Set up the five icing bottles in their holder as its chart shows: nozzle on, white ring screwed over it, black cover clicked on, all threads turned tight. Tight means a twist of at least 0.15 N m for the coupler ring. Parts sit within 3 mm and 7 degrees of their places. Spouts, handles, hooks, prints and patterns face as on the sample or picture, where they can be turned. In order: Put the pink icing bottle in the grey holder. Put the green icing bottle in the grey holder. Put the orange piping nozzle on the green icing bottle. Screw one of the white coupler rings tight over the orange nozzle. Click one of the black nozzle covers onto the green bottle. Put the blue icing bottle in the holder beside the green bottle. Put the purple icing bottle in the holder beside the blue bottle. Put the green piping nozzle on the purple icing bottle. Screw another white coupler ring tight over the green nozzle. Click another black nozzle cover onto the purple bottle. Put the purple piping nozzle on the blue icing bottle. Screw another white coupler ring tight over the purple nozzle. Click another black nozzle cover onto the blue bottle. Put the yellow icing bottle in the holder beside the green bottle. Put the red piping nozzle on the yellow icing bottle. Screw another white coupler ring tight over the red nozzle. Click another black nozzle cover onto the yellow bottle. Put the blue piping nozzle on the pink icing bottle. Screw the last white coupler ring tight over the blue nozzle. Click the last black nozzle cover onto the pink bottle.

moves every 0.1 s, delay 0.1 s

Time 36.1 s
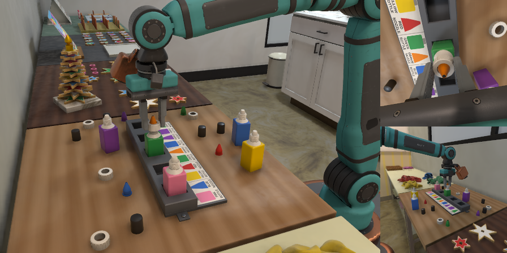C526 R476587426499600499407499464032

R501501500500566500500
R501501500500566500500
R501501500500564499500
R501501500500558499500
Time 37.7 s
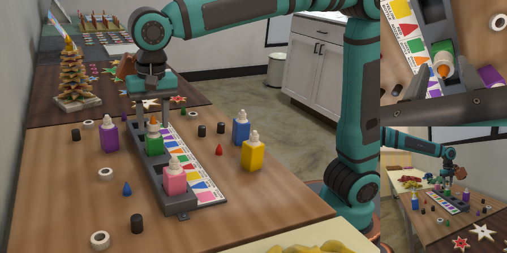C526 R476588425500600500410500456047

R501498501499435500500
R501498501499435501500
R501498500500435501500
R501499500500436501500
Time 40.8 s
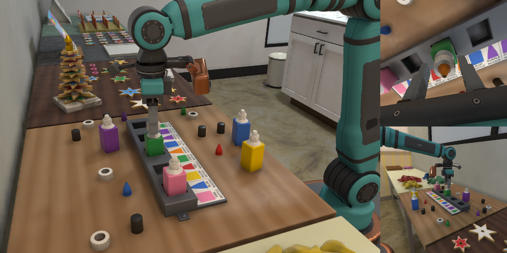C526 R476588425500600500485500599047

R501499501500533500500
R501499501500550500500
R501499500500559500500
R501499500500564500500
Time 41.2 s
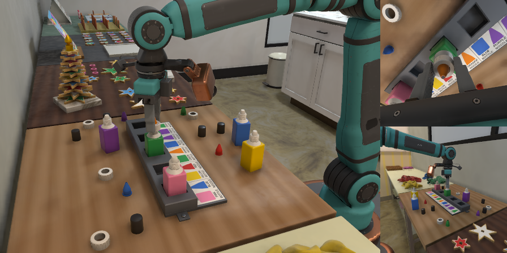C526 R476588425500600500538500592032

R501499500500565500500
R501499501500565500500
R501499501500565500500
R501499501500565500500
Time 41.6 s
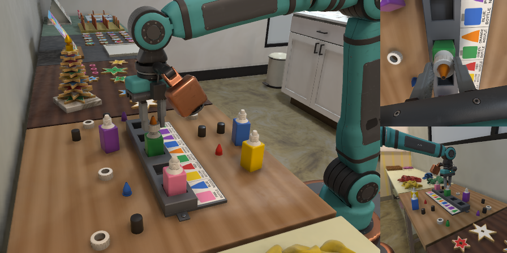C526 R476588425500600500590500543032

R501499500500565500500
R502499500500565500500
R502499500500565500500
R502499500499564500500
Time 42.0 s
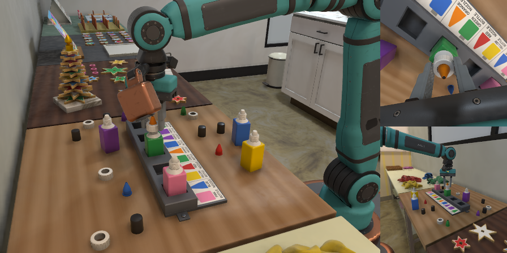C526 R476588425500600501593500462032

R501499500499565500500
R501499500500565500500
R501499500500565500500
R501499500500565500500
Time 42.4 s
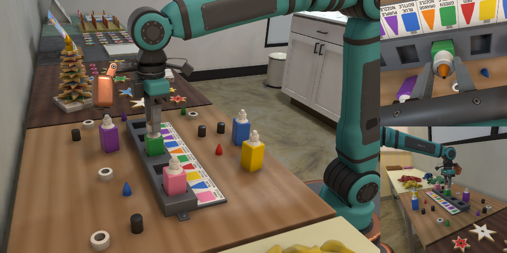C526 R476588425501600500524500403032

R501499500500565501500
R501499500500565501500
R501499500500565501500
R501499500500565500500
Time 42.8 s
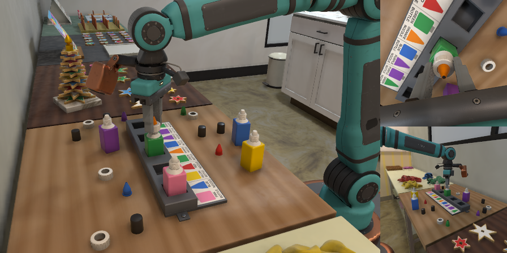C526 R476588425500600500454500411032

R501499500500565500500
R501499500500564500500
R501499500500564500500
R501499500499565500500
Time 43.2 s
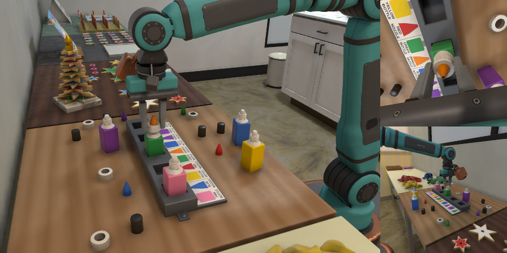C526 R476588425500600500401500484032

R501499500499565500500
R501499501500565500500
R501499501500564499500
R501499500500558499500
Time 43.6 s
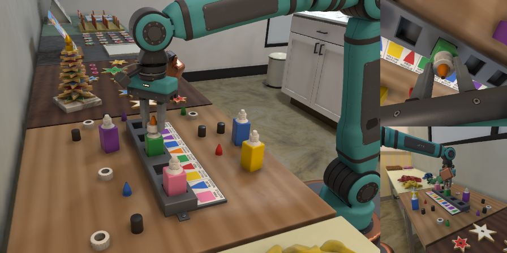C526 R476588425499600500416499554032

R501499500499546500500
R501499500500514500500
R501499500499481500515
R501499500500454499500
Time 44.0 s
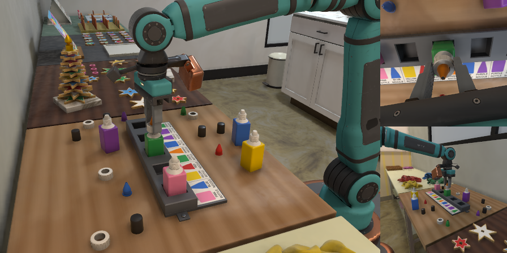C526 R476588425500600500447499585032

R501499501500442500500
R501499501500436500500
R501499501500435500500
R501499500500435500500
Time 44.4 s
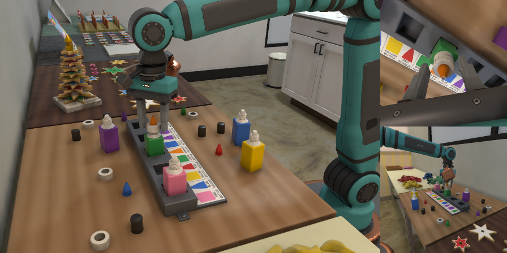C526 R476588425500600500404500527047

R501499500500435500500
R501498500499435501500
R501498501499435501500
R501498501500435501500
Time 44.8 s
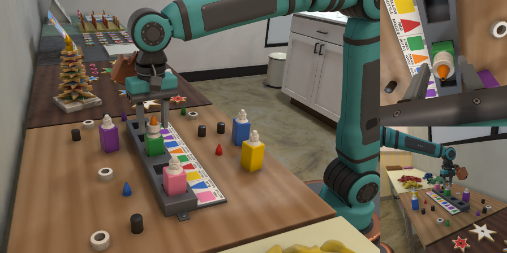C526 R476588425500600500415500447047

R501499501500435500500
R501499500500436500500
R500499500500436500500
R501498500499435500500
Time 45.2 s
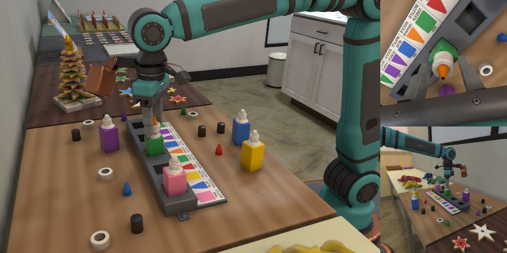C526 R476589425501600500482500402047

R501498501499435500500
R501498501499435500500
R501499501500435500500
R501499501500435500500
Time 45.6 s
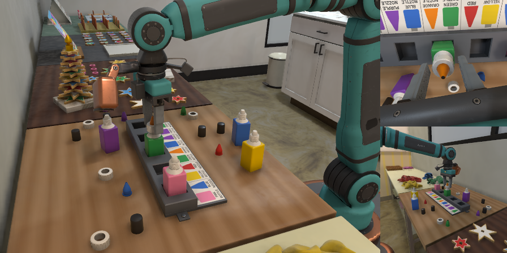C526 R476588425500600500561500420047

R501499501500435500500
R500498501499436500500
R500498500500436500500
R500499500500435500500
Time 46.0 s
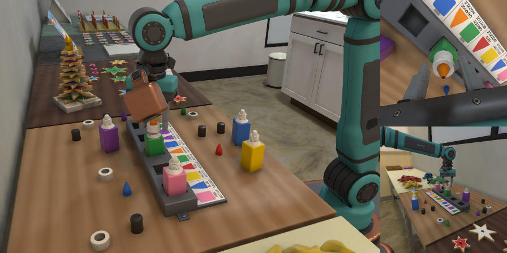C526 R476588425500600500600500491047

R501499500500435500500
R501499501500435499500
R501499501500435499500
R501499500500435500500
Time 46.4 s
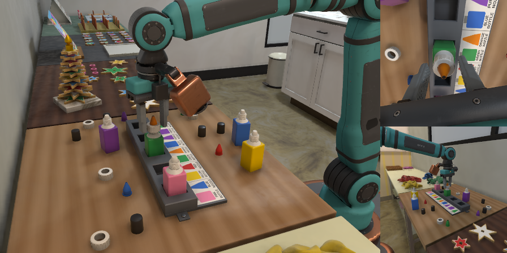C526 R476588425500600500573500568047

R501498500500437500500
R501498500500443500500
R501499501501452500500
R501499501500469500500
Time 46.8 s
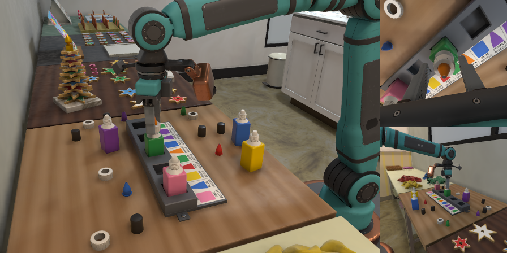C526 R476588425500600500505500600047

hold
hold
hold
R500499500501517500475
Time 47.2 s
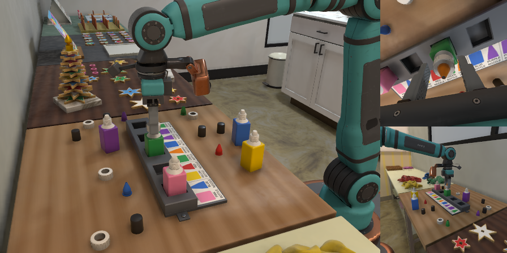C526 R476588425500600500485500599047

R501499500500534500500
R501499500500550500500
R501499501500558500500
R501499500500563500500
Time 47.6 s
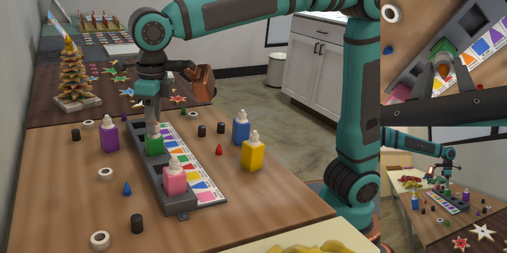C526 R476588425500600500529500596032

R501499500500565500500
R501500500500565500500
R501500500499565500500
R501500501499565501500
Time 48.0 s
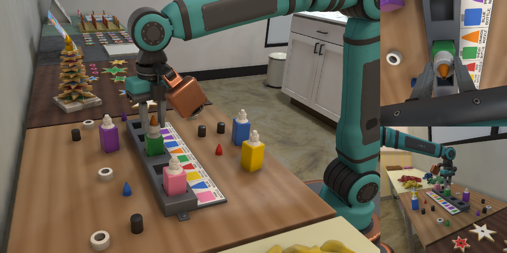C526 R476588425500600501590499544032

R501500500499565501500
R501500500500565500500
R501500500500565500500
R501500500500565500500
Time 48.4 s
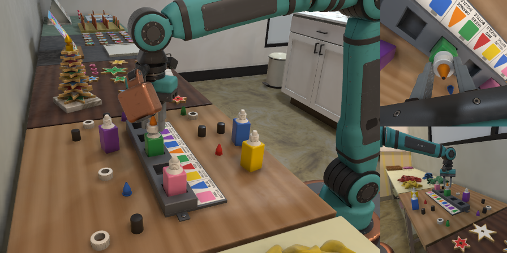C526 R476588425500600501593500462032

R501500500500565501500
R501500500500565501500
R501500500500565500500
R501500500499565500500
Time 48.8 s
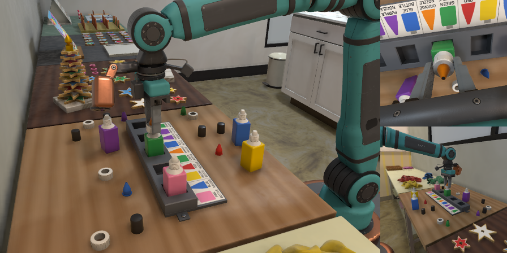C526 R476588426500600500525500403032

R501500500500565500500
R501500500500565501500
R501500500500565500500
R501500500500565500500
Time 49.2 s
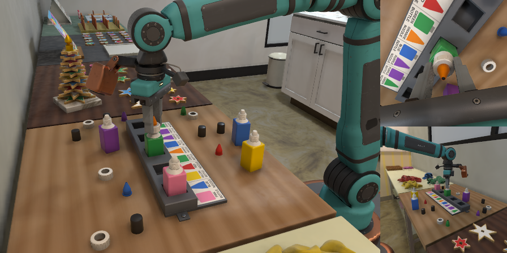C526 R476589426500600500454500411032

R501499500500565500500
R501499500500564500500
R501499500500564500500
R501500500500565500500
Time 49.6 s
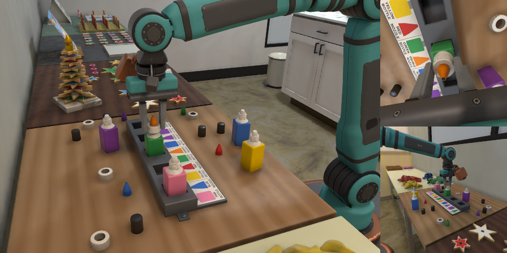C526 R476589425500600500403500474032

R501500500500565500500
R501500500500565500500
R501500500500564500500
R501500500500558500500
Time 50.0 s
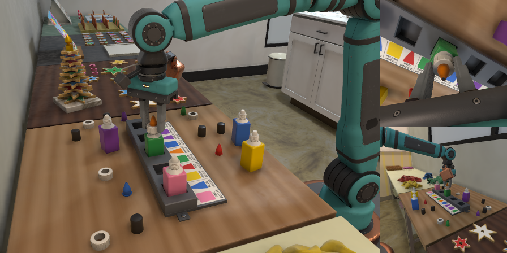C526 R476589425500600500416500554032

R501500500499546500500
R501500500499519500500
R501500500499491500515
R501500500500465500500
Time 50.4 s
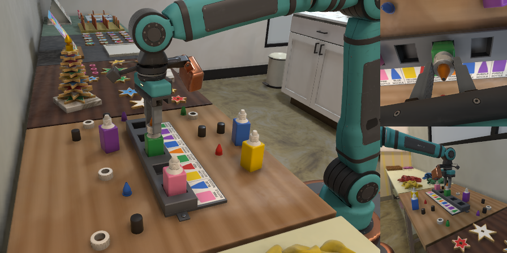C526 R476589425500600500450500586032

R501499501500449500500
R501498501500440500500
R501498501500436500500
R501499500500435500500
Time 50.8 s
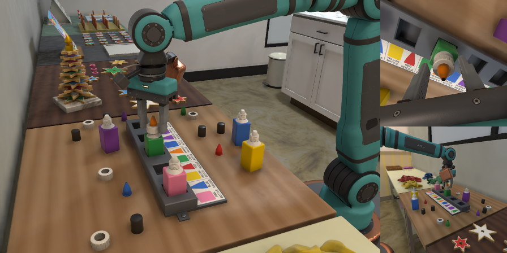C526 R476589425500600500408500539047

R501499500500435500500
R501499500500435500500
R501498501500435501500
R501498501500435501500
